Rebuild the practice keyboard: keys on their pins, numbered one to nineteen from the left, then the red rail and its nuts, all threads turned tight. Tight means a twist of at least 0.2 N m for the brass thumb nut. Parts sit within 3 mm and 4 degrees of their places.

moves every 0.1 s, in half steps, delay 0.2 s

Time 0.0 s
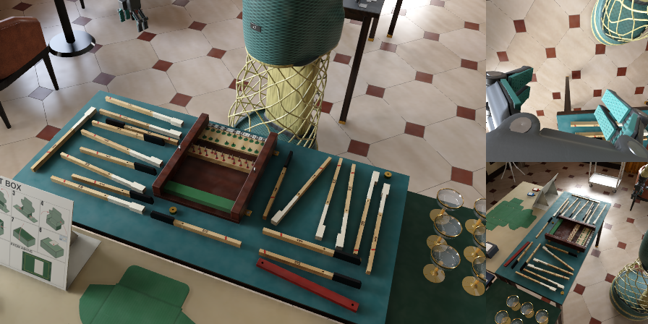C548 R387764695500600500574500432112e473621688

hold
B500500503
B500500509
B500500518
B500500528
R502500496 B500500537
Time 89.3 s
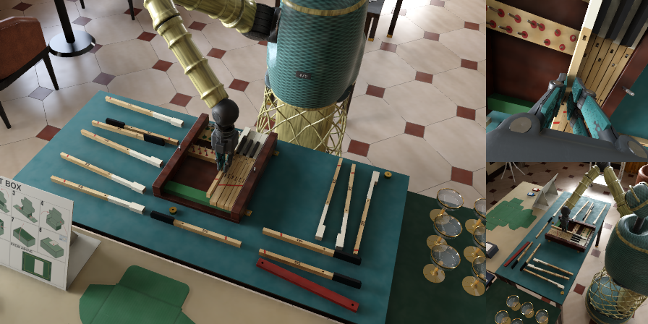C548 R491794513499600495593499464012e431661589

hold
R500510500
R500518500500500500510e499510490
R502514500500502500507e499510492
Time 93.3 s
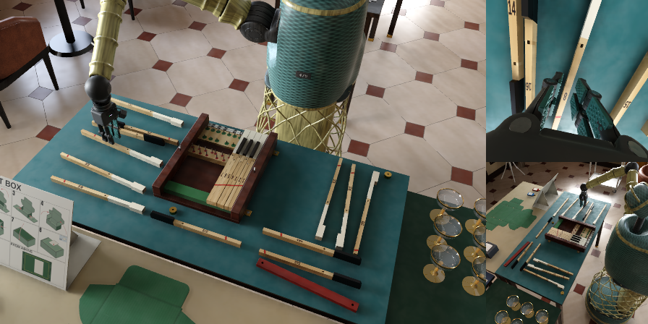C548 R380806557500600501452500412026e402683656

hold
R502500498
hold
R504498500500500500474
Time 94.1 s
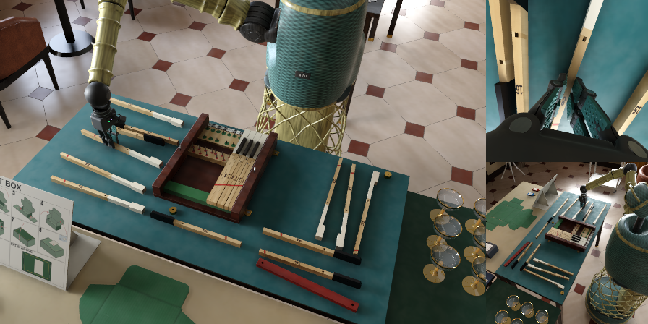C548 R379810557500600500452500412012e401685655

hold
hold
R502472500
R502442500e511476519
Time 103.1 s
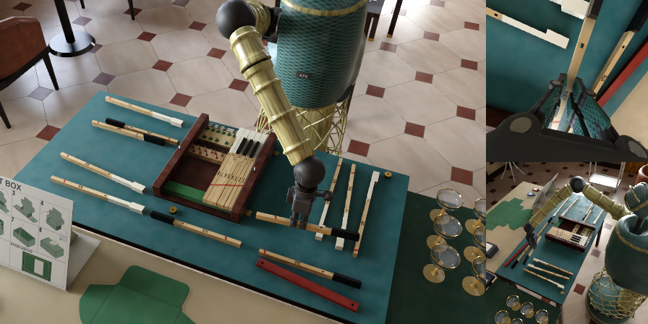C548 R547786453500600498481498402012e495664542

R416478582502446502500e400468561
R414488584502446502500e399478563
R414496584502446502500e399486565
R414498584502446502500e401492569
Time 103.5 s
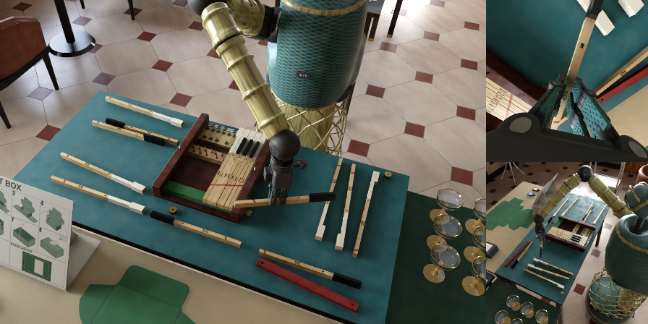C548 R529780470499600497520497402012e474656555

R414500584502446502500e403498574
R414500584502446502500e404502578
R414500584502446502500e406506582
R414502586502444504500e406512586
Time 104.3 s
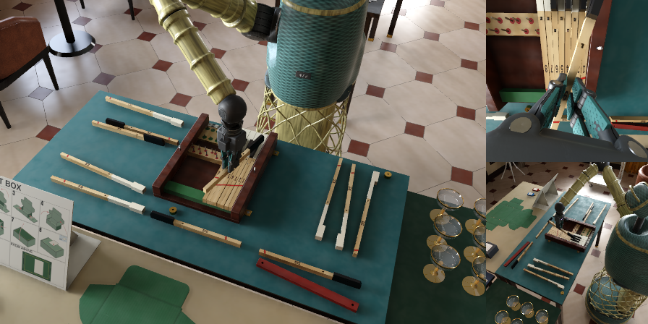C548 R493780505499600494585498447012e433658590

R466544534502478502500e470526522
R487546513502490502500e491520491
R498530502
hold
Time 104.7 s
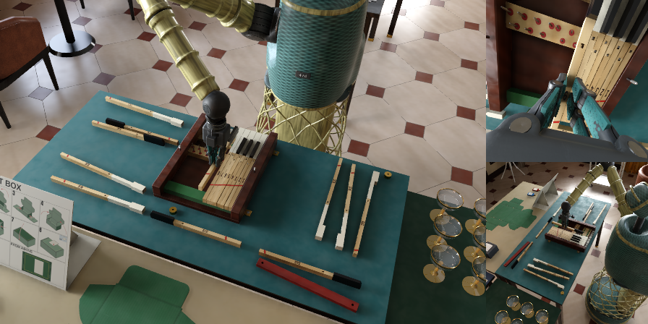C548 R484787513499600494593499463012e425663597

hold
hold
R500504500
R500508502
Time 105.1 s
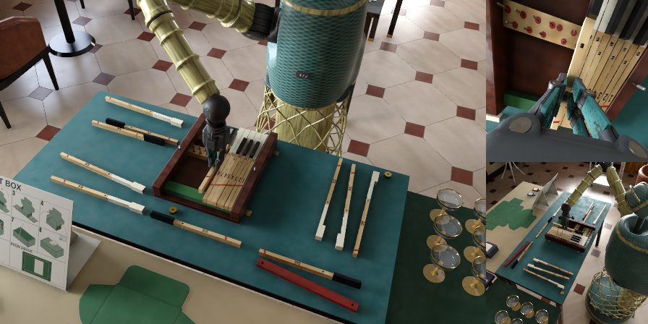C548 R484790514499600494593499464012e425664596

R500512502
R500516500
R500516498
R500512500
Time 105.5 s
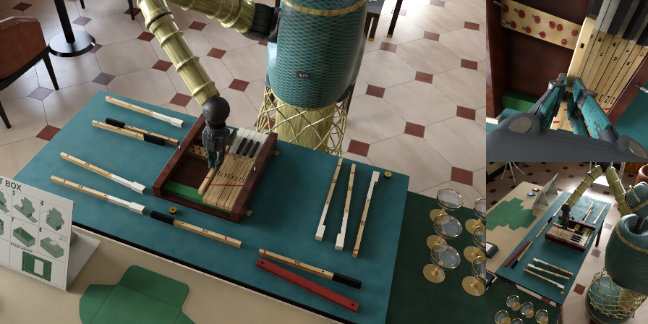C548 R484792514499600495593499464012e425665594

R500506502
hold
hold
R502510500
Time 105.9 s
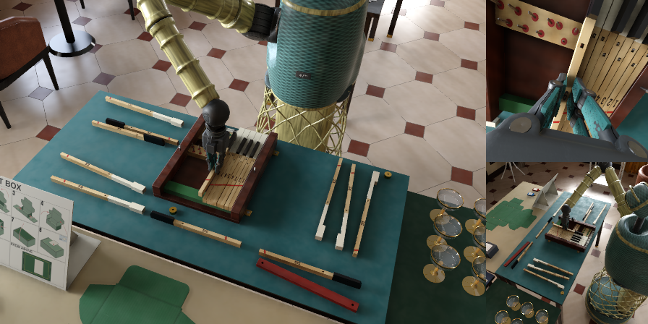C548 R484794514499600494593499463012e425665594

R502518500500500500510e497512490
R500514500500500500507
hold
hold
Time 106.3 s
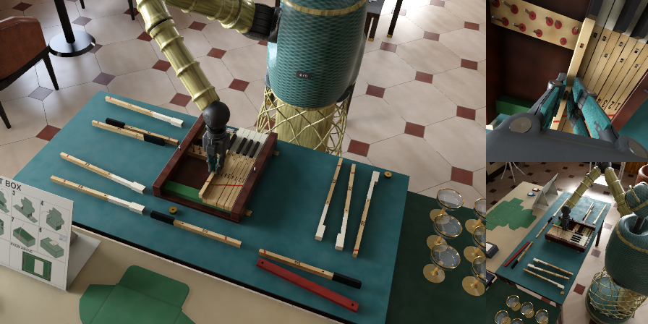C548 R484797514499600495593499463022e425667592

R500496500500500500507
R496480500500502500500
R486464497500506500500
R454466495500520500500e483496537
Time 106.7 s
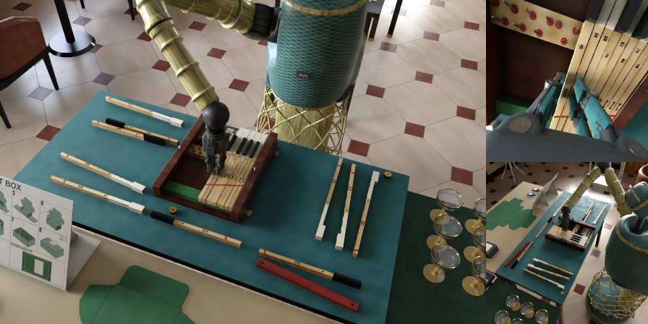C548 R483795514499600495593499463026e425666593

R420482491500534498500e473510544
R397496489500542496500e469516546
R387500486502546498500e471518540
R385498486502548498500e473518536
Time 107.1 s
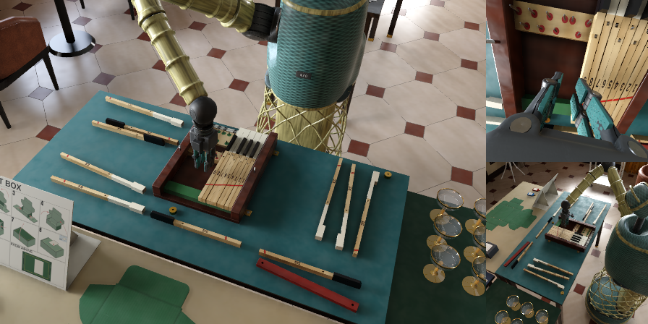C548 R468791512499600495582498443026e419667603

R385498486500548500500e478516533
R385498486500548500500e482516525
R383498486502548500500e485516519
R385498484502546500500e487516513
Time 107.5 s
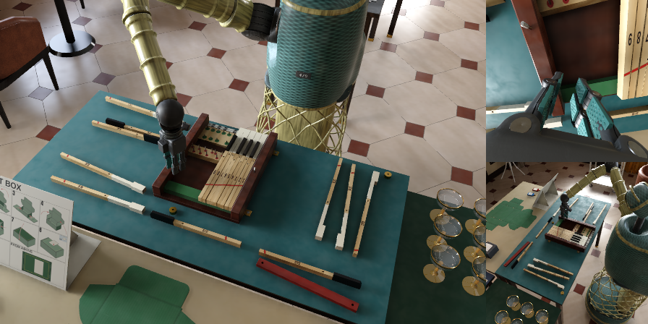C548 R442791508500600497556497417026e414672610

R385498486500548500500e489516507
R385498486500548500500e492516501
R385498486502548500500e492518493
R385500484502548500500e495518488
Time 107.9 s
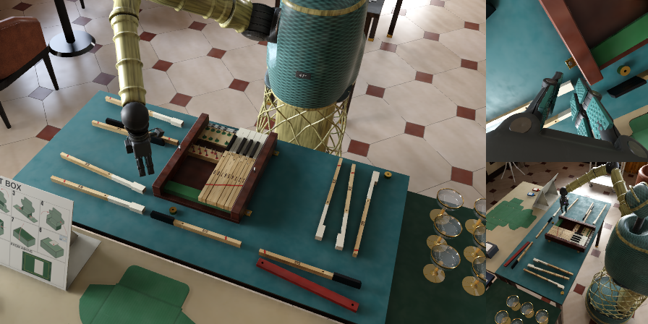C548 R420791505500600498528498404026e411675612

R387500484500546502500e497518484
R387498486500546502500e497520480
R389500486502546502500e498526472
R399512485502542502500
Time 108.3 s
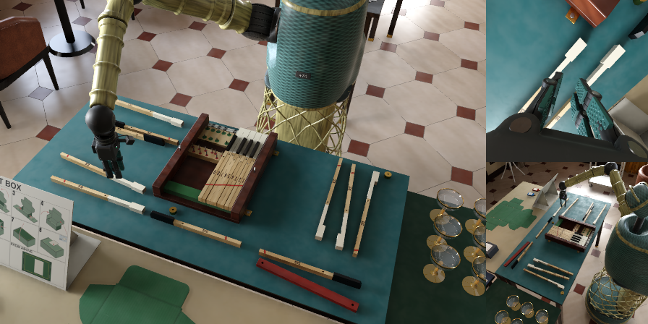C548 R391791502501600499488499401026e410680609

R415528486500536502500
R448540492500522502500
R480544497500510502500
R498530498
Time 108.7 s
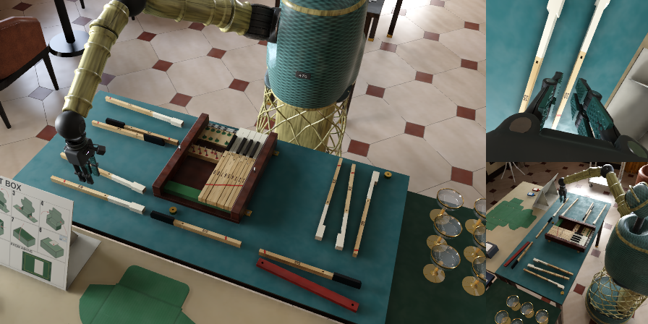C548 R373795499501600500464501407026e410686603

hold
hold
hold
hold
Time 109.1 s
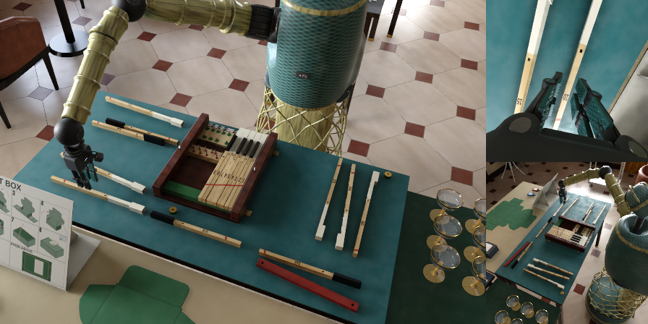C548 R372800499500600500461501408026e410689600

hold
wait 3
R488518499e494520498
R476536498
R478546498
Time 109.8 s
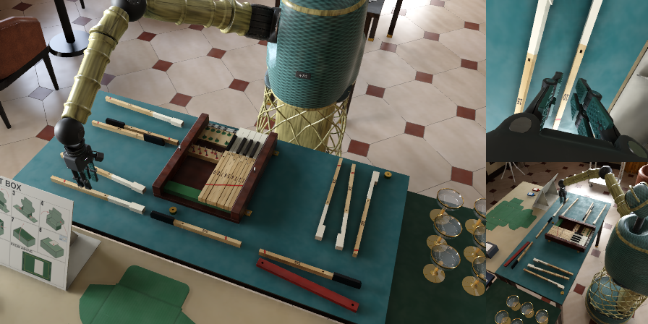C548 R372800499500600500462500408026e409690600

R490538497
R500520500
hold
hold
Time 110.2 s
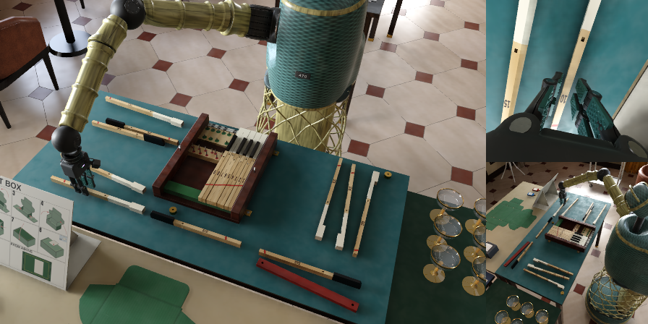C548 R367809499500600501462501408026e409695597

R500498500500498500474
R500500500
hold
hold
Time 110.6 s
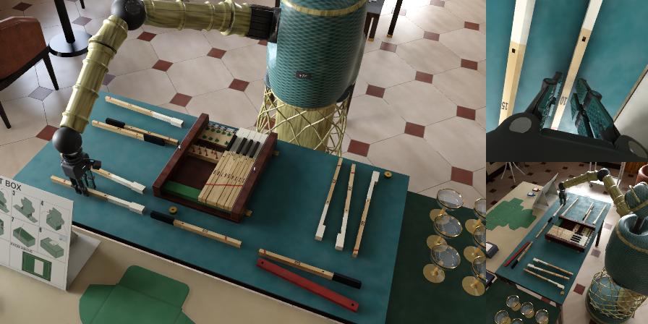C548 R368810499500600500462500407026e409695597

hold
hold
R502472500
R508444501500498500500e501474520
R530418504498490500500e500456534
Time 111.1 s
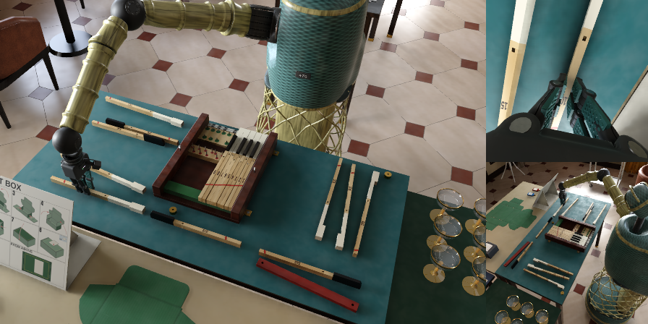C548 R368810499500600500462501407012e409695597

R551410510498480500500e503444544
R581422514500470500500e505444546
R605442517502460500500e505450546
R615462518500454500500e505458540
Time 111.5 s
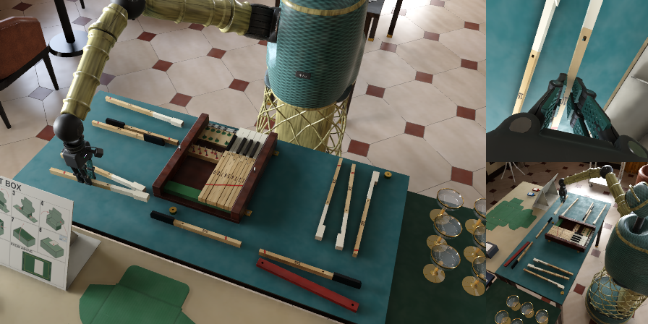C548 R375793500500600499473499404012e409683607

R621478518500452500500e504468534
R625490521500450500500e504476526
R627496519500450500500e505480518
R625498519500450500500e505484510
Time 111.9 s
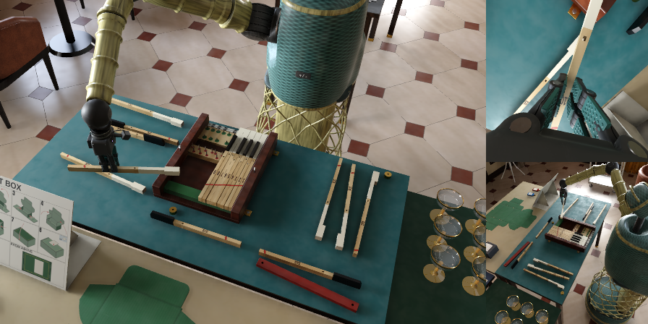C548 R397786504499600498502498400012e410677613

R627498519500450500500e508484503
R627500519500450500500e510484497
R625502519500450500500e513484489
R625502519500450500500e513484483
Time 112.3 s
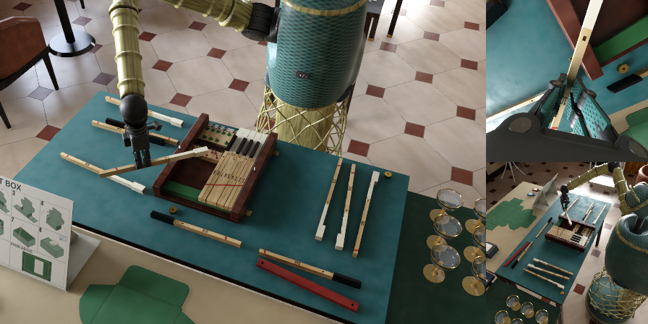C548 R428785509498600497543498410012e412671616

R621500518500452500500e516484477
R617502518500454500500e520484471
R615504518500454500500e522486467
R611504516502456500500e523488461
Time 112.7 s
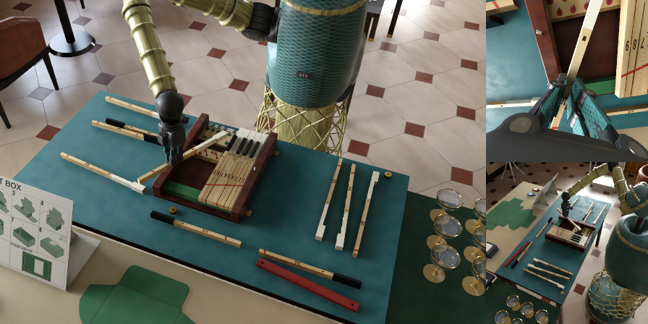C548 R454785513498600495573498431012e416666611

R599508515502460502500e523488459
R579512511500470500500
R556514508500480500500
R528510504500488498500
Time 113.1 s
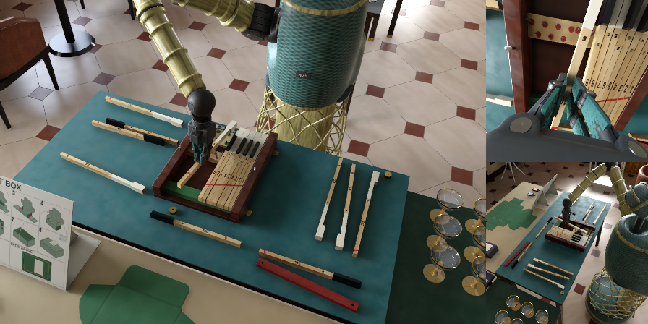C548 R477786517497600495590500457012e422664603

R508504501500496498500
R502500500
hold
hold
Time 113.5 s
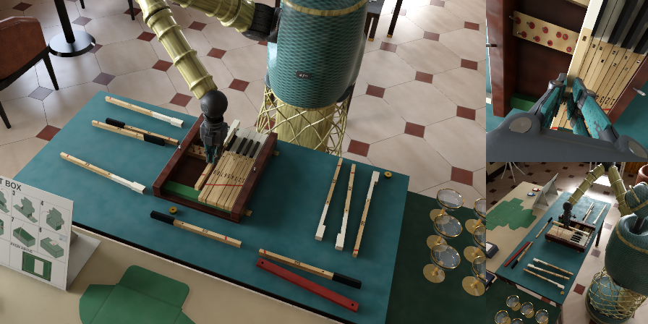C548 R482788517498600495593499463012e423663600

R498506500
R498514500
R500520500
R500522500e495512492
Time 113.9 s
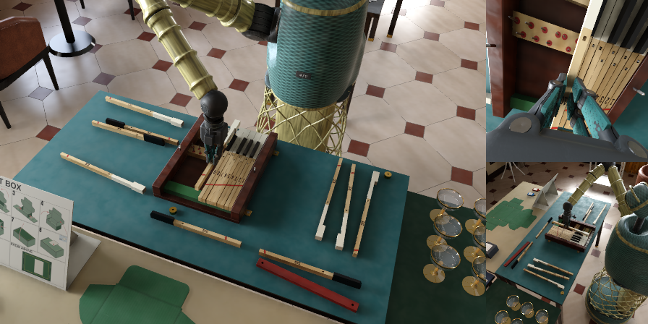C548 R482789517499600495593499463012e423664599

R500520500
R500518500
hold
R502502500
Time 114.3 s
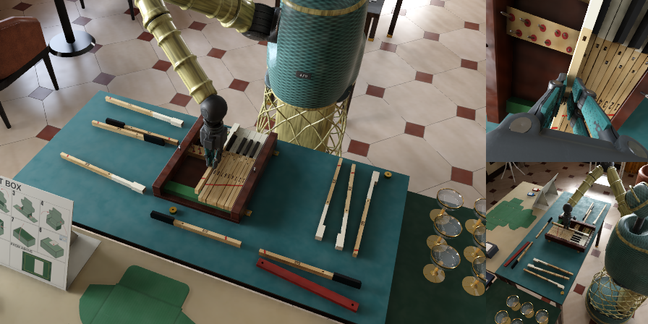C548 R482794517498600495593500463012e423666597

hold
hold
hold
hold
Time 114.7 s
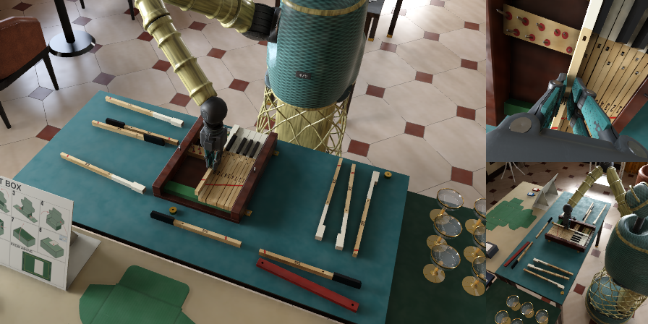C548 R482795517499600495593499463012e423666597

R502508500
R502516500500500500510
R502514500500500500507
R500504500
hold
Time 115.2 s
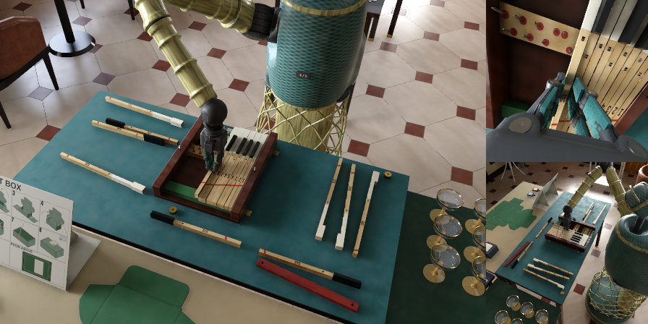C548 R482797517499600495593499464020e423667596

R500498498500498500507
R501480492500494500500
R499462482500488500500e497496512
R493466455502468502500e496510494
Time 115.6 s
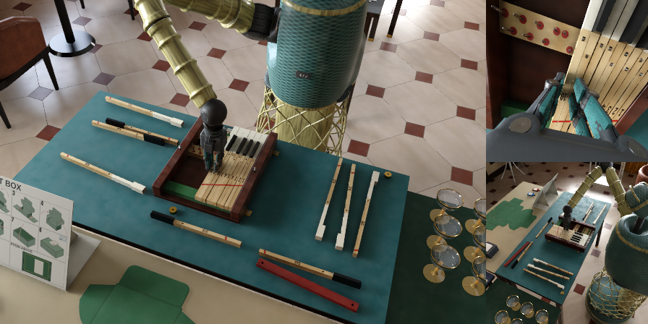C548 R482796517499600495594499465025e423667596

R487484425504444502500
R483498401504428502500
R482500388504420502500e508544438
R484498387504416502500e511552435
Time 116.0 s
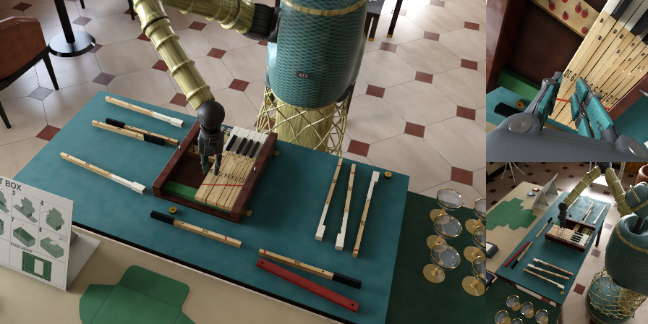C548 R480791505499600496600501495026e423669593

R482500386504416500500e515552433
R482500384502414500500e521550433
R482500384502414500500e525552434
R483510395500422500500e527556434
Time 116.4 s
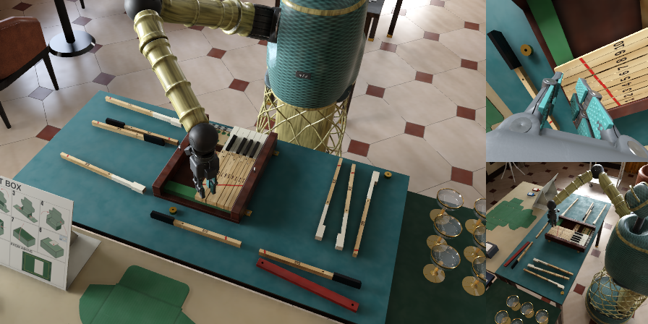C548 R475791477500600499579501561027e427682575

R486520409500432500500e526554440
R488536437500452500500e521546453
R494548468498476502500e512538469
R499538490
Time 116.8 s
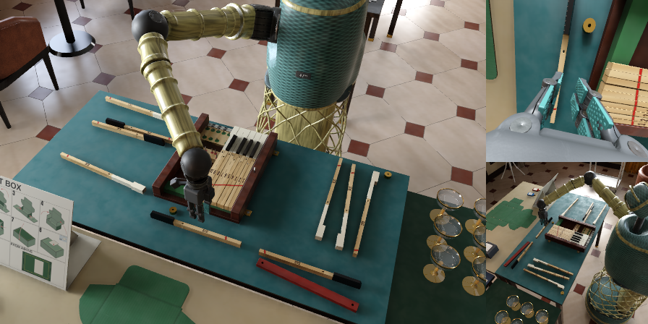C548 R472795458501600501540499592027e433694562

R502516498498498500500
hold
hold
R500500502
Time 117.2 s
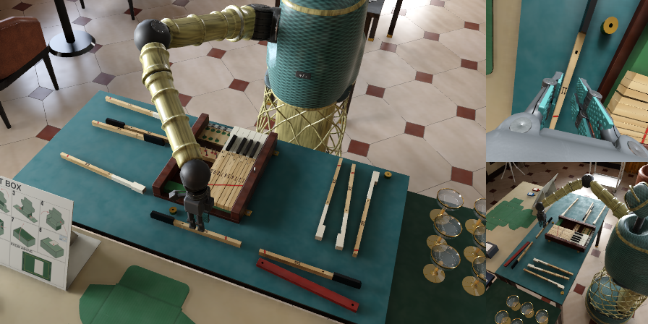C548 R471800456500600500537500593026e434697561

hold
hold
R500500502
hold
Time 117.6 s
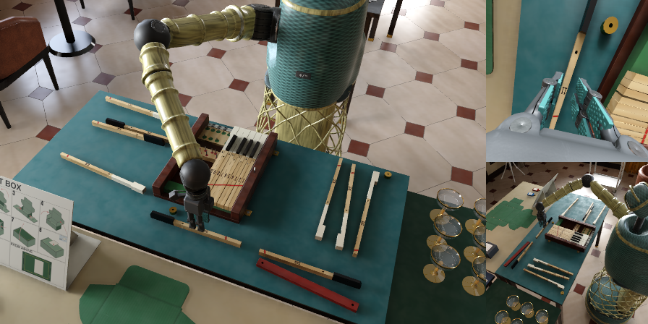C548 R471800456500600500537500593027e433697561

hold
hold
R508518497
R515536493
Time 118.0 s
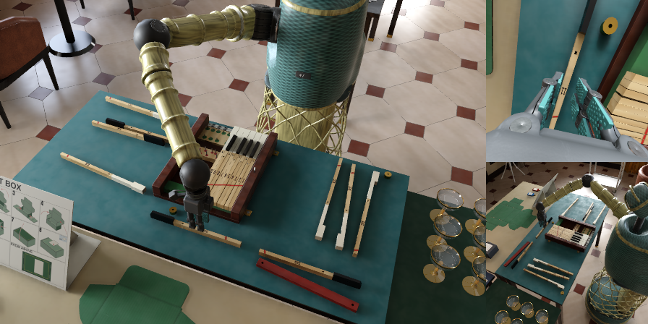C548 R471800457500600500537500593027e433697561

R512542495
R506536496
R502520500
hold
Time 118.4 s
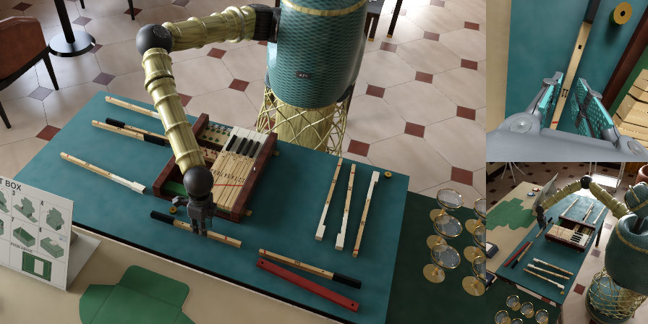C548 R473808455500600500537500593027e435700558

hold
R500498500500500502474
hold
hold
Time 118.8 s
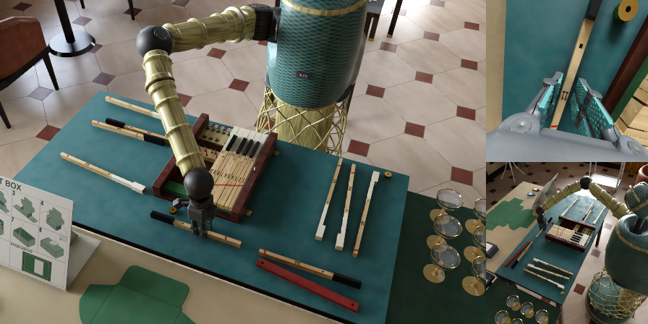C548 R473809456500600500537500593027e435700558

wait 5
R502498498
hold
hold
hold
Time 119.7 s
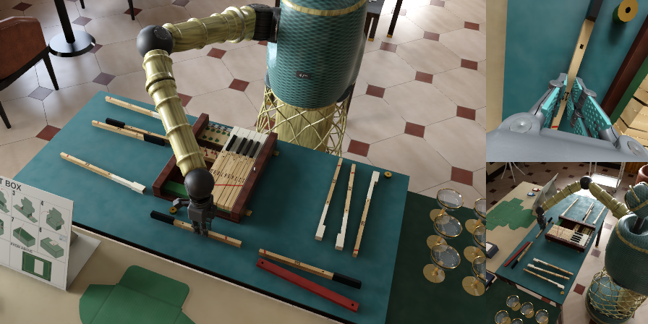C548 R473809455499600500537500593012e436700557

R500476502e493496508
R500448504500504500500
R501422514500512500500
R504408530500522500500e487444537
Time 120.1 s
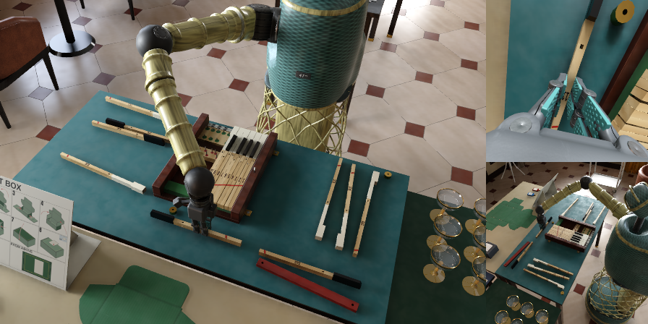C548 R473806456499600500537500593012e435700558

R507414551498536500500e478440553
R505430567498548500500e476440558
R505450575500554500500e478444561
R507466577500556500500e480450559
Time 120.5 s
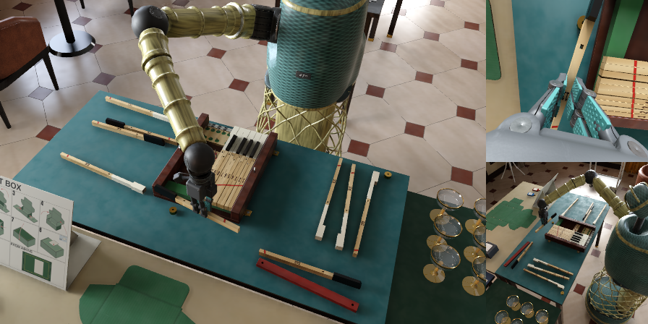C548 R474788463499600498556502583012e432688566

R507478579500556500500e480458557
R505484577500556498500e482462555
R505490577498558498500e484464555
R507494577498558500500e486466553
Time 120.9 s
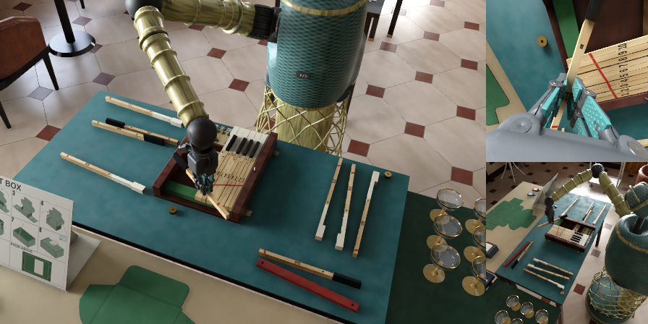C548 R475781480499600497585503553012e427677579

R507496579498556500500e488468553
R507498577500556498500e488472551
R507502577500558498500e488474551
R505508577498556498500
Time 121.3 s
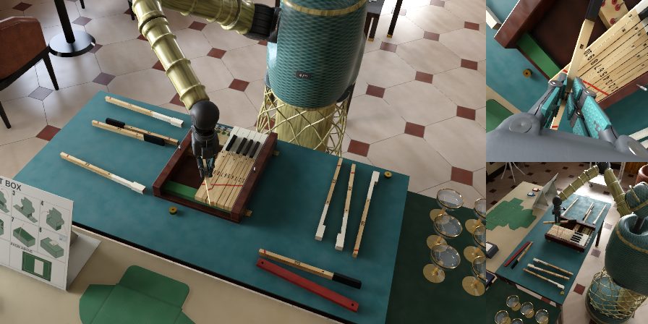C548 R476780497499600495599502513012e424670591

R505518573498552498500
R506528563500546498500
R503540538500530498500e496502506
R501544516500512500500e495514490
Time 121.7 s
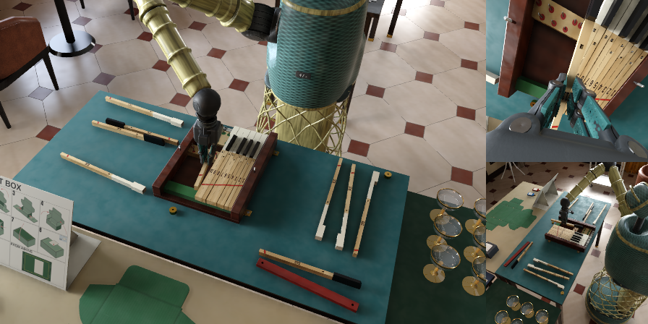C548 R477783514499600494595499468012e422663603

R500528504
R502510500
hold
hold
